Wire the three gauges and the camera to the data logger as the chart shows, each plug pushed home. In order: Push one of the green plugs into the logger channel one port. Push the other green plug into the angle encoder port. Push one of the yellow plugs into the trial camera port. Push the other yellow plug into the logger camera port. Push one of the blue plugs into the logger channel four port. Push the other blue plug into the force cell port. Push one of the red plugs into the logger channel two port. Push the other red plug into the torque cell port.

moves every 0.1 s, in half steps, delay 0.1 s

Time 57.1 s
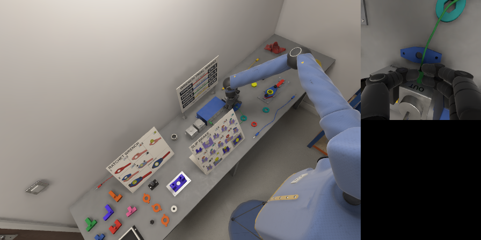C558 R559850494517595525435530430004t500485658i515511659m485513660e630701456

Rt500494500i500508501m500507500
Ri500503500m500502500
Rt500500499
Ri500499500
hold
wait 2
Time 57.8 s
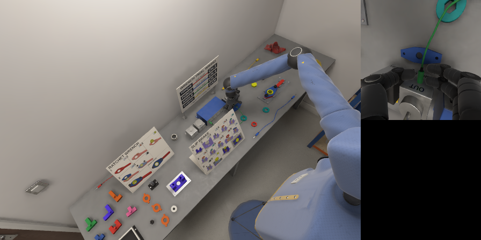C558 R559850494517595526435530430021t500477658i515521660m485521659e630701456

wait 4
R504486493
R509474488498500501500e514486501
R515454483493500504500e532476502
R518434484486502505500i500501500
R530416489479512511500
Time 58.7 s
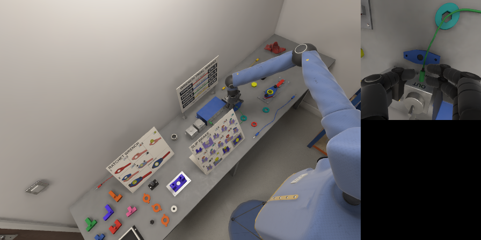C558 R562843491515596522435526429021t500477658i515521660m485521659e635698457

R540408498475526516500e592466496
R554410514476542521500e602472488
R560418532483558520500
R564438555488568516500
R560454575494572509500
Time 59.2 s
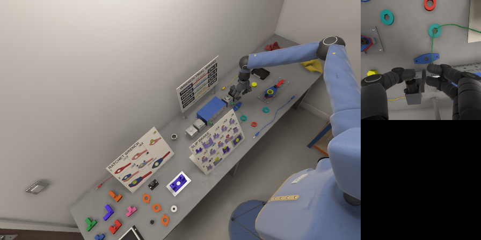C558 R574821495502600502410502455022t500477658i515522660m485521659e661689454

R557468584498574501500e517502498
R551474585500570500500
R542478570500560500500
R536482554502548500500
R526484537502532499500
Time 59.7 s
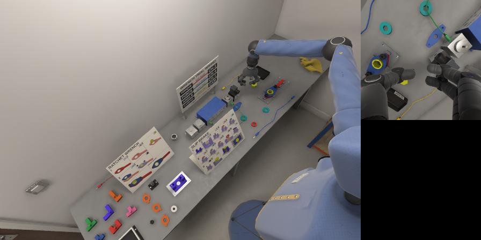C558 R588814517499600499402499518022t500477658i515522660m485521659e669690453

R516490520502518499500
R504494507502508499500
hold
hold
hold
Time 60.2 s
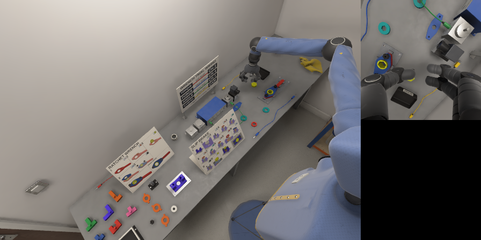C558 R591813522500600500405500530022t500477658i515522660m485521659e669690453

B501499500
B502496500
R500496498 B503492500
B504488501
B505483501
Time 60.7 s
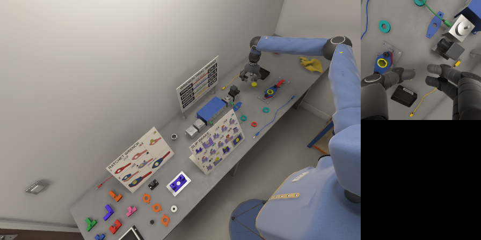C558 R592813524500600500405500530022t500477658i515522660m485521659e670690455

B507479500
B508476500
B509473500
B510469501
B511466501
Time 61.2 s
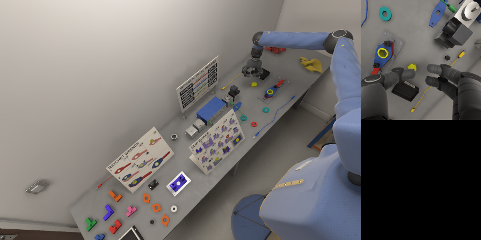C558 R598813537500600500404500530022t500477658i515522660m485521659e675690466

B512463501
B513462500
B513460500
B514459501
B514457501
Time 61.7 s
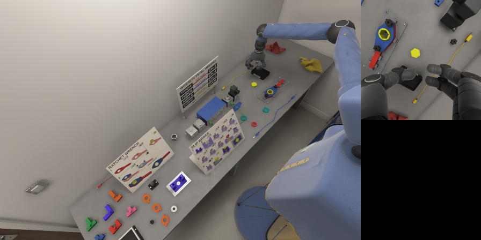C558 R609813556500600500404500529022t500477658i515522660m485521659e686690485

B514457500
B514457501
B514458501
B514458501
B513460501
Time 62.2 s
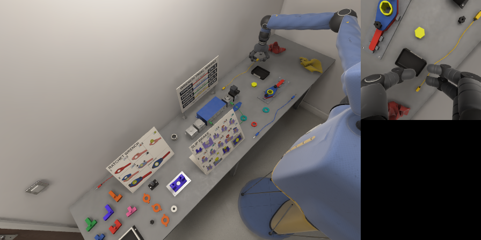C558 R621813580500600500404500529022t500477658i515522660m485521659e699690511

B513462500
B512464500
B511466501
B510470501
B509473500
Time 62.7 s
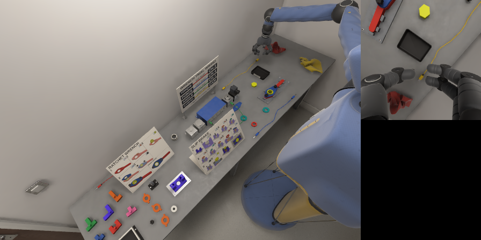C558 R629813596500600500404500529022t500477658i515522660m485521659e707690526

R499494496500500500500 B508476500
B507480501
B505483501
B504488500
B503492500
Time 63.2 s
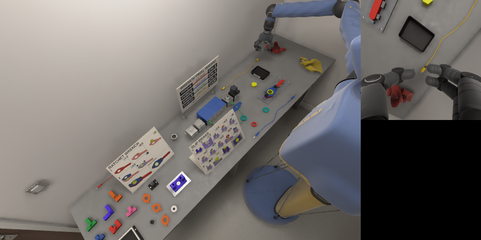C558 R635813607500600500404500529022t500477658i515522660m485521659e713690538

R499496496
hold
hold
hold
hold
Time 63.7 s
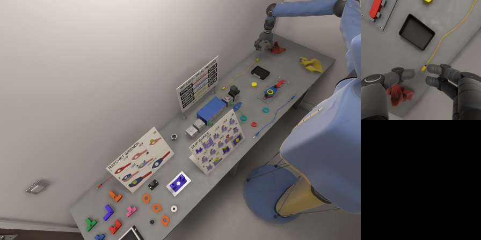C558 R635813608500600500404500529022t500477658i515522660m485521659e714690540

R501508504500504500500
R500520508500512500500
R498540518500522500500
R497558528500532500500
R497576536500540500500
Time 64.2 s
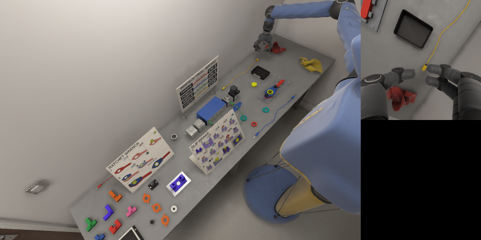C558 R635820612500600499408500540022t500477658i515522660m485521659e710693541

R496582540502542500500
R501578537502540500500e433558506
R500566531504536501500
R499542520504526499500
R500524510502516500500
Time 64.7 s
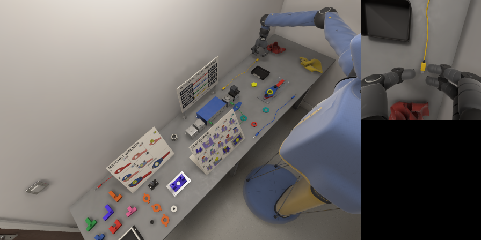C558 R634842622500600499429501570022t500477658i515522660m485521659e695707542

R501508504
hold
hold
hold
hold
hold
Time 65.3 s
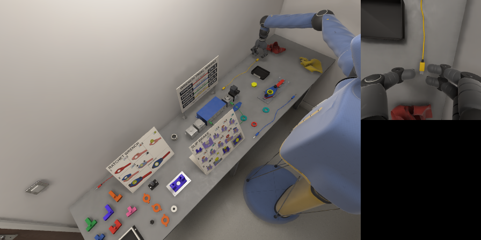C558 R634844624500600500432500573022t500477658i515522660m485521659e692711542

hold
hold
hold
R501494496
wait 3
R501510496
R499526496500502498500
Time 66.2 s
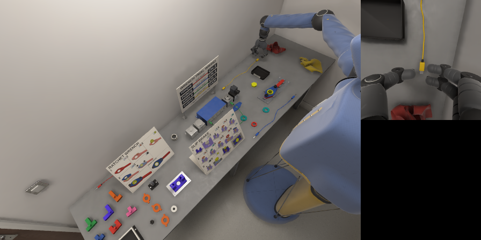C558 R634844624500600500432500573022t500477658i515522660m485521659e693710542

R499544498
R498552500
R500548498502502500500
R500536498
R503526497
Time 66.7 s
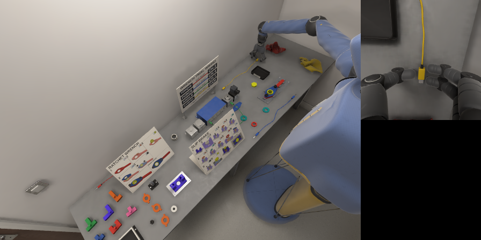C558 R634858624500600500433500575022t500477658i515522660m485521659e686720541

R501518494
hold
R499498496m500500501
Ri500500501
Rt500499501
hold
Rm500501501
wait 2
Rt500505500i500495500m500495500
hold
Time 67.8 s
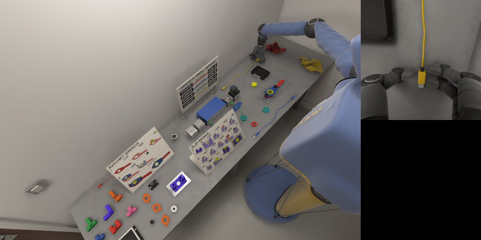C558 R634861624500600500433500575021t500477658i515521660m485521660e685722540

hold
Rt500503500i500496500m500495500
Rt500498501i500496501m500500501
Ri500496500m500501500
Rt500499500i500501500m500499500
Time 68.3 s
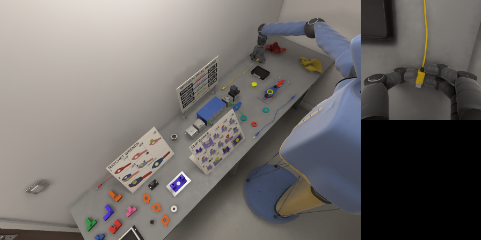C558 R634861624500600500433500575011t500482658i515515660m485516660e685722540

Rt500507497i500497498m500494498
Rt500513493i500492496m500489495
Rt500518490i500487493m500485492
R501494496i500486493
R501488496
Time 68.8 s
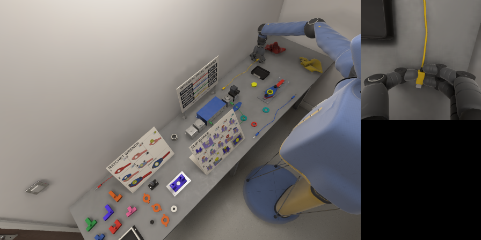C558 R634861624500600500433500575008t500483657i515513659m485515659e685722540

R501480496t500517490m500484492
R501474496
R501470496
R501468496e487488503
R501474496
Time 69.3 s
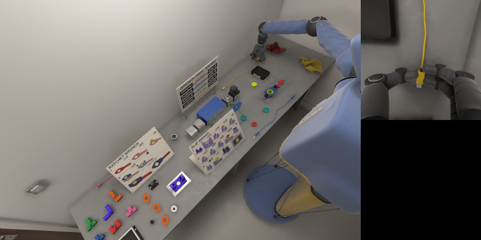C558 R634856624500600501433500575007t500484658i515512659m485515660e687719541

hold
hold
hold
hold
hold
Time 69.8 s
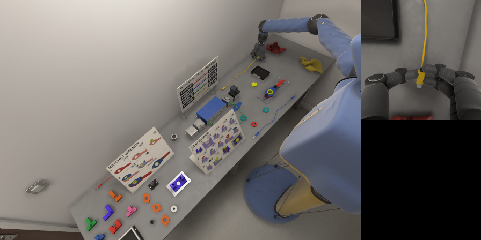C558 R634854624500600500433500575007t500484658i515512659m485515660e688716541

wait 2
R499494496
R496484493
R492468490
R487444484500498500500
R481420479500496500500
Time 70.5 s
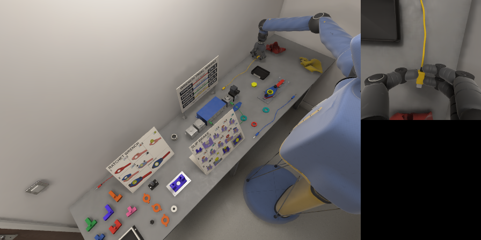C558 R633849623500600500433500574007t500484658i515512659m485515660e689714541

R478402474
R472394472498498500500e505448503
R470390472498496500500
R466390471498496500500
R467392467498494500500
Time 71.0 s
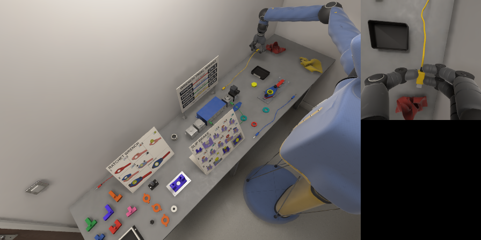C558 R626822617500600501431499572007t500484658i515512659m485515660e698700542

R464392464498494500500
R458392461498492500500
R453392457499490498500e475450502
R450394454499490498500
R444394451498490500500
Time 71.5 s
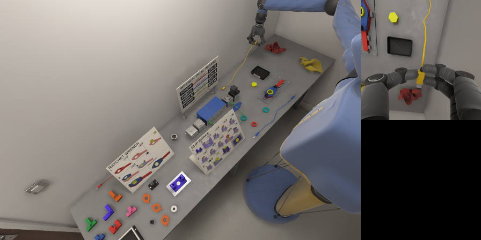C558 R615793607500600502425499567007t500484658i515512659m485515660e701687542

R446400451496488499500e465454499
R448400454496486499500e460432496
R450398454498484500500e458422494
R452396455498482500500e464418489
R457400456498478500500e460416486
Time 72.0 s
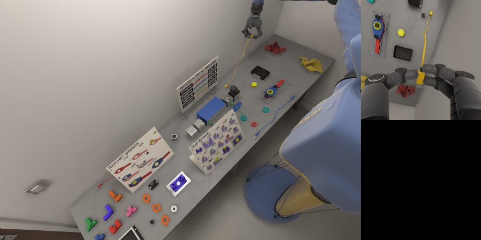C558 R600766595500600501417499556007t500484658i515512659m485515660e696669541

R461400459499474498500e458406479
R466402463500466498500e462398472
R472402464500458500500e469394466
R490408467498446500500e485418469
R506412468498436500500e499436473
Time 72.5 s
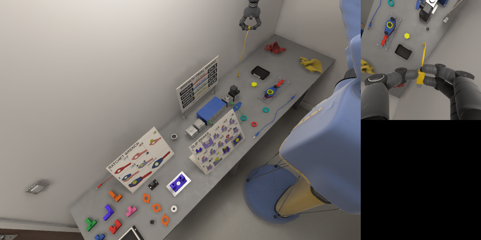C558 R592740585500600501404500526007t500484658i515512659m485515660e688641534

R521428474500434500500e508434469
R527446482500438500500e511446474
R522462487499452498500e508472485
R513478491499472498500e501490494
R503490495500488500500
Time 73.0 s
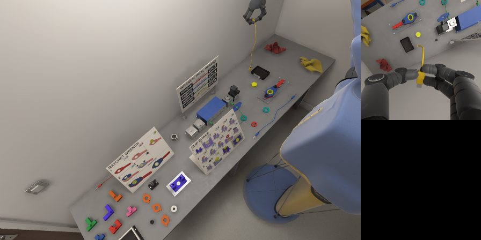C558 R597725580500600501404500473007t500484658i515512659m485515660e692625526

R501494496500496500500
hold
hold
hold
hold
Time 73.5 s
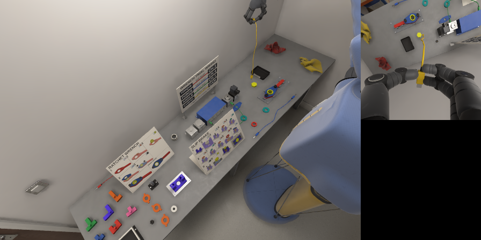C558 R597724580500600500405500470007t500484658i515512659m485515660e693624526

hold
hold
hold
R499498496
hold
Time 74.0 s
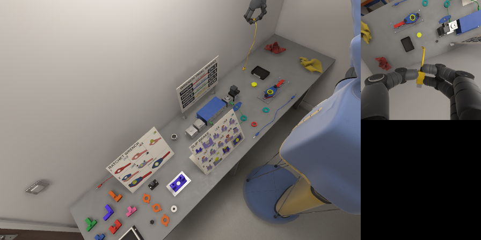C558 R597724580500600500405500470007t500484658i515512659m485515660e693624526

hold
hold
hold
hold
B497504497
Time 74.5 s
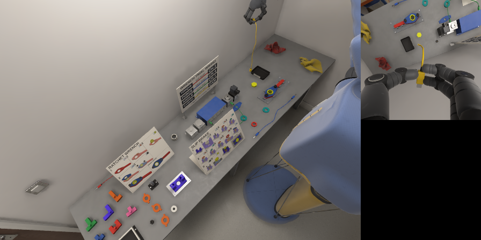C558 R597725580500600500405500470007t500484658i515512659m485515660e693624526

B491513492
B485523487
B479531481
B474539476
B469546473
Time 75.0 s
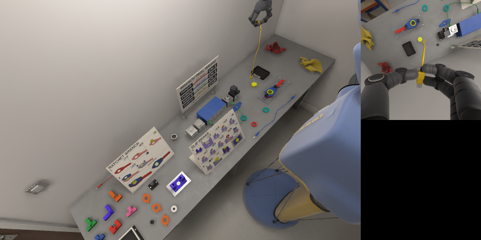C558 R607724567500600500403500475007t500484658i515512659m485515660e700624506

B466551470
B465553468
B466553469
B466552470
B468547471
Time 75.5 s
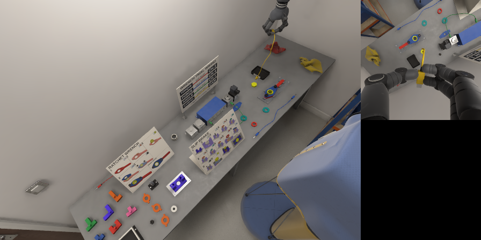C558 R622724540500600500401500486007t500484658i515512659m485515660e707624475

B472541475
B477535480
R500500500 B482527484
B488517489
hold
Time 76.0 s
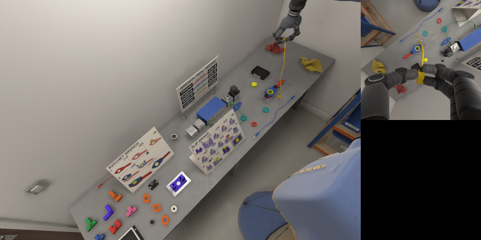C558 R632724519500600501400500494007t500484658i515512659m485515660e711625445

hold
hold
hold
hold
hold
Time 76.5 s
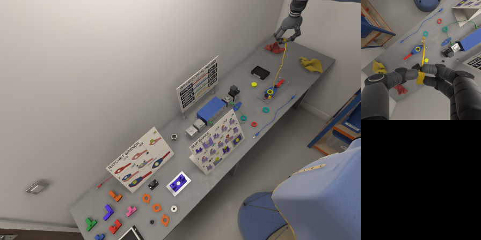C558 R633725520500600500400500494007t500484658i515512659m485515660e712625442

hold
hold
hold
hold
hold
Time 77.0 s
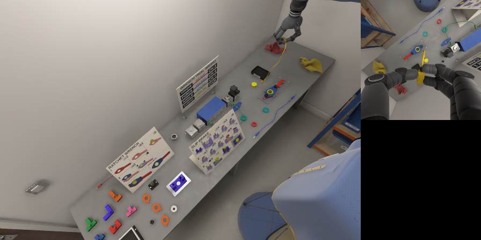C558 R633725519500600500400500494007t500484658i515512659m485515660e712624442

hold
hold
hold
hold
hold
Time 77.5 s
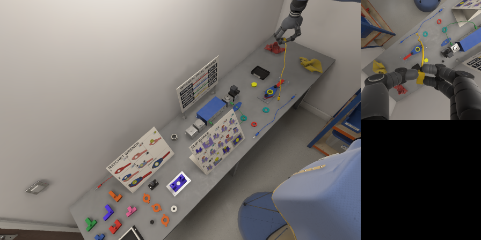C558 R633724519500600500400500494007t500484658i515512659m485515660e712624442

hold
hold
hold
hold
hold
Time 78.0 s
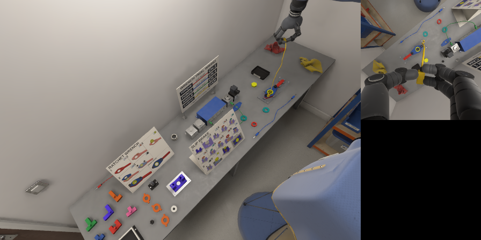C558 R633725519500600500400500494007t500484658i515512659m485515660e712624442

hold
hold
hold
hold
hold
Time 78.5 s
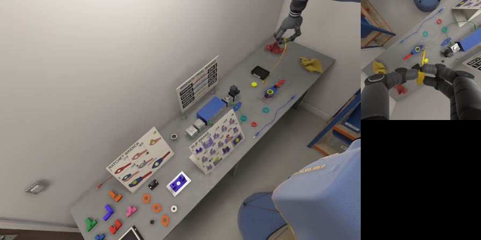C558 R633725519500600500400500494007t500484658i515512659m485515660e712624442

hold
hold
hold
hold
hold
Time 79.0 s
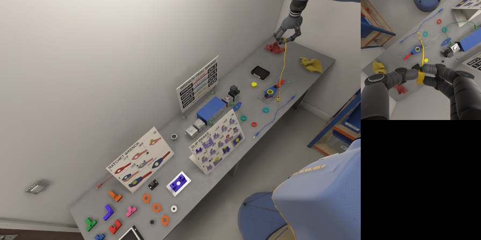C558 R633725519500600500400500494007t500484658i515512659m485515660e712624442

hold
hold
hold
hold
hold
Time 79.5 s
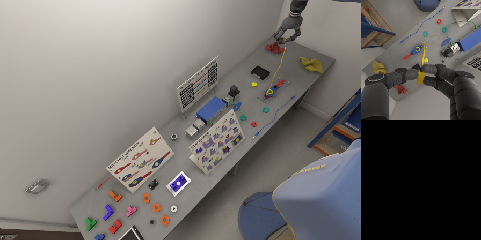C558 R633725519500600500400500494007t500484658i515512659m485515660e712624442

hold
hold
hold
hold
hold
